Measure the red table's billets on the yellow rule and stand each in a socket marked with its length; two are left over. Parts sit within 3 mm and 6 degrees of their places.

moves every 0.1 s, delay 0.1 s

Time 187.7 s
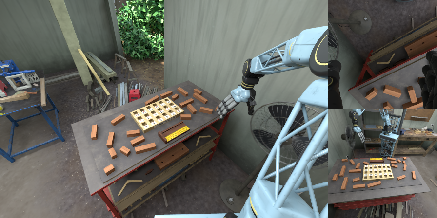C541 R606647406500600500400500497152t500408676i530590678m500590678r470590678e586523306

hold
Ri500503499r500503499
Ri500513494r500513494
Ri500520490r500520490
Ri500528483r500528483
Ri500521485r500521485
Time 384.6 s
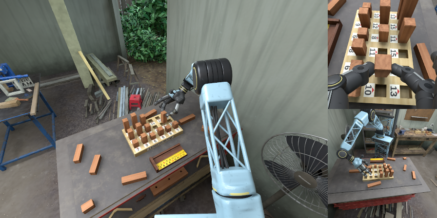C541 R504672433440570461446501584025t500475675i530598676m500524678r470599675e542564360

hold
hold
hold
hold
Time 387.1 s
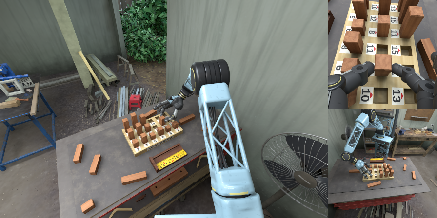C541 R502682431439571465448497585030t500473675i530598676m500526678r470599675e541565361

R501485500t500493500i500509495m500506500r500509495
R502475499500500499500t500489500i500515491m500510500r500515491
R507470499499501497500t500491501i500519487m500507500r500515490
R521477497498505489500t500495501i500517488r500512491e491480485
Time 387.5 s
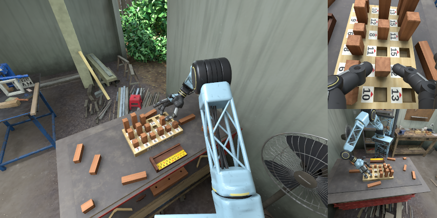C541 R502676431439571465448497585041t500468675i530605671m500532678r470606671e541562359

R538489495496510480500i500512491r500511491
R552496492496515472500t500499500i500507494r500510492
R562499491496517468500i500503497
R566498490498519466500i500502498e474481478
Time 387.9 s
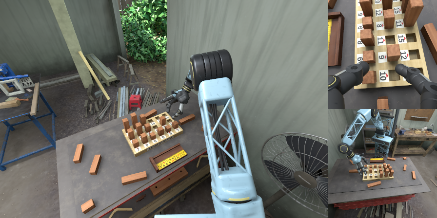C541 R516671429454583469461513591050t500463676i530623659m500535678r470621660e537554352

R566499491500520465500i500505496e469485480
R566499490503521465500e467489481
R566501491505521466500i500503497e466494484
R566508490507521467500e463502489
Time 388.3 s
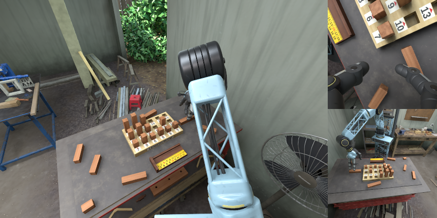C541 R544670426489597477498523597050t500462676i530624657m500535678r470624657e527547344

R563517491508520468500
R551530493508516474500
R537537495507512481500
R521532497504506489500
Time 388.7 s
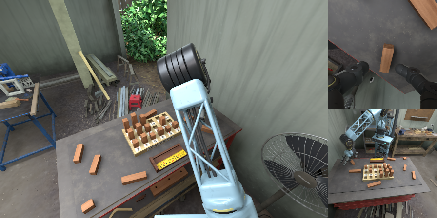C541 R570677423523596485532507595050t500462676i530625656m500535678r470624657e513551342

R508521498502502494500
R501509500
hold
R500501500
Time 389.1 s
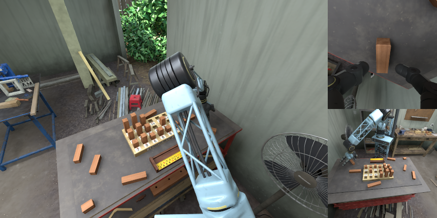C541 R575686422532594487538500593050t500462676i530625656m500535678r470624657e508557345

hold
Rt500502500m500499500
R501505500t500505500m500495500
R502511500500499501500t500509500m500492500
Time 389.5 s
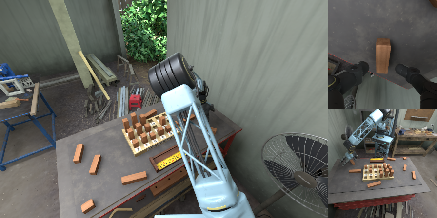C541 R575686422532594488537499593050t500462676i530625656m500535678r470624657e508557345

R501519500t500511500m500489500
R501523500t500504500m500497500
R499521500t500508498i500497503m500488497r500497502
R500515501t500501500i500500501m500499500r500500499
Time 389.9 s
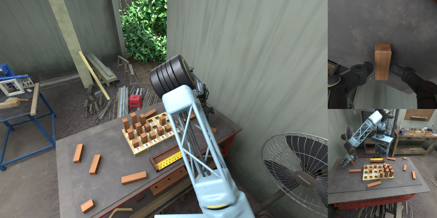C541 R575693422531594488537500593031t500472676i530625656m500526678r470624657e509560348

R501507500m500501500r500501499
Rt500511497i500498501m500484495r500499501
Rt500523491i500495504m500467485r500496504
R500500500t500530486i500493506m500457477r500493506
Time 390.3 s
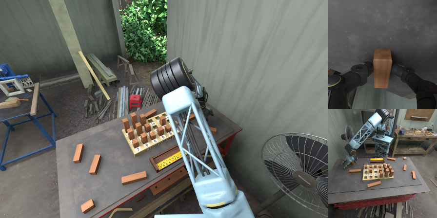C541 R575697422531594488537500593028t500473676i530623659m500524677r470624657e509562350

Ri500493505r500492506
Rt500529487i500494504m500457477r500492506
R500498500i500495503r500492506
R500492499i500492505r500492505e496499497
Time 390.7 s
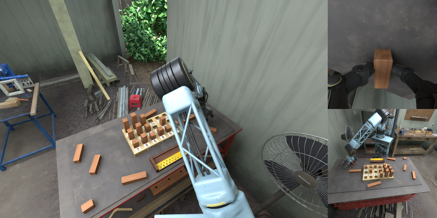C541 R575697423531594488537500593025t500475675i530612667m500523677r470615665e509562350

R498485498500502500500i500492505r500492505e495494493
R489477491502509501500i500492505r500492505
R478473483505519503500r500492505
R464481471507532505500r500492504
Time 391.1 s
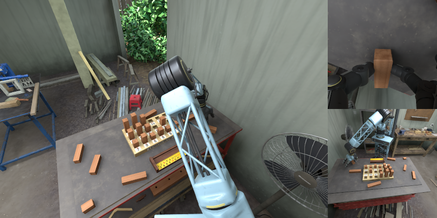C541 R574692421530594487541499591025t500475675i530603673m500523677r470605671e507559347

R453492463508542506500
R447499459507548506500i500499500r500496502e474487471
R445499457505549506500r500496502e474489471
R445500457502550506500e476490471
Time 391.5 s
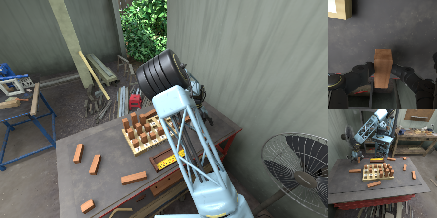C541 R556687407516598486583495556025t500475675i530600674m500523677r470598675e500551335

R446501457500550506500i500497501e479490472
R446500457497550506500e480491472
R445500457495550506500i500496502e481492472
R445501457492549506500e482494473
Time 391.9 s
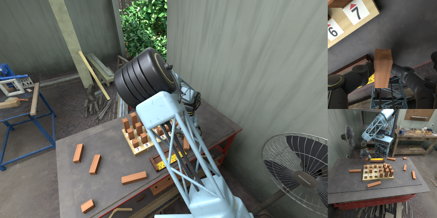C541 R533687389497598483599501488025t500475675i530598675m500523677r470595677e490547323

R447501458490548505500
R452501462489543504500
R460503468490536504500
R475509480493523503500
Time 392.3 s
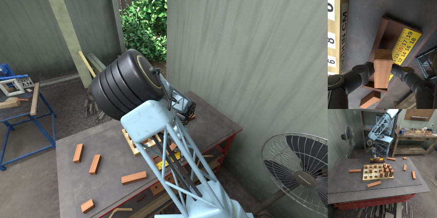C541 R512687372478596480570501428025t500475675i530595676m500523677r470594677e483544311

R488515490496511502500e491510505
R497515498e492512510
R500511500e496509508
R501505500e500504504
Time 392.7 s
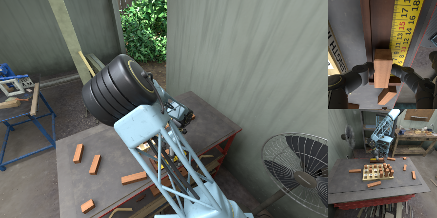C541 R505692366472594480552498415025t500475675i530595676m500523677r470594677e480546310

Re500501502
hold
hold
R496501500t500522492m500466485
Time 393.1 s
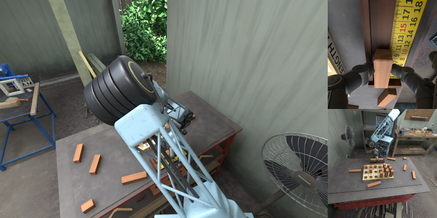C541 R505693367471594480553498415025t500475675i530595676m500523677r470594677e480547312

R492501499499500500500t500508498m500488496
R493500499t500499500m500500501
Rm500501500
Rt500499500
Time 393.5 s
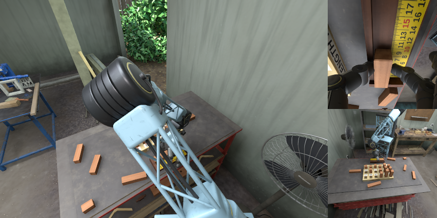C541 R502694366472594479553497415027t500474675i530595676m500525677r470594677e479547311

Rm500500499
R502500501498500504500t500498499m500502499
R505501503495500509500t500497499
R511502506491500516500e513522544
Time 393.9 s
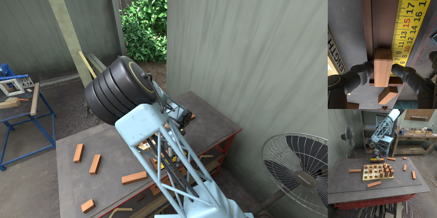C541 R503694367468592477553497415032t500472675i530595676m500527677r470594677e480547313

R514503507488500523500t500498500i500507497m500501500r500507497e510541558
R512503506489501522500t500498501i500517491m500502501r500517491
R510502505492501517500i500521487r500519489
R506499502496500510500i500517488r500516490
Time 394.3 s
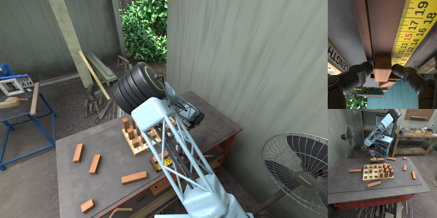C541 R506694368445576465553499415036t500469675i530607671m500528677r470606671e485559331

Rt500499501i500510492r500513491
Ri500509492r500510492
R500499500i500509492r500507494
Ri500508493r500504496
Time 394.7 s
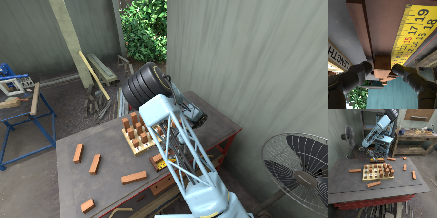C541 R507694369441572463553500415038t500468676i530618663m500529678r470621660e490561338

Ri500508493
R500500500500501501500t500502500i500504496m500499500
R500500499499501502500t500505500m500496501r500503497
R500500499t500505500
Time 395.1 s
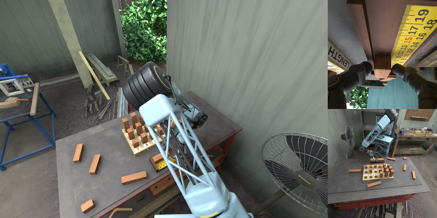C541 R507694369440572464552500415037t500469676i530624657m500529678r470620661e490561338

Rt500505500m500496500
Rt500505500m500494500
Rt500507498i500499501m500488496r500503497
Rt500518493i500495505m500471488r500500499
Rt500527488i500493506m500458478r500496503
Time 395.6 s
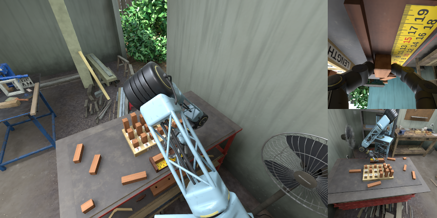C541 R507694369440571463552500415027t500474676i530624657m500524678r470620661e491561339

R500498500t500525489i500493506m500461480r500494504
R501492500t500526489i500492506m500460480r500495504
R502481503502498502500i500492506r500497502
R504462511508491505500t500525490i500492506
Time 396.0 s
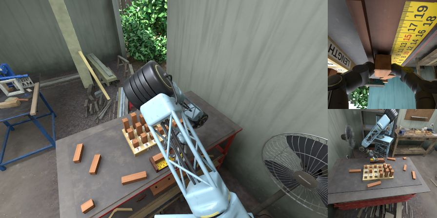C541 R507692369440571463552500415025t500475675i530615665m500523678r470609670e491560338

R505445521515483509500i500492505m500461481r500499500e520465481
R506434531523472514500i500492505r500497502e527464482
R505437538529465518500r500495503e531470489
R506453543532462520500i500494503r500495503e531482500
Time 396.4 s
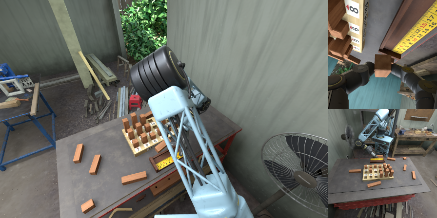C541 R509669379440571463572529437025t500475675i530605671m500524678r470607670e499548331

R506471542532463520500e528495510
R505487540530464519500e524504518
R505496539529465518500i500496502r500497501e522509521
R505500538529466518500e521512523
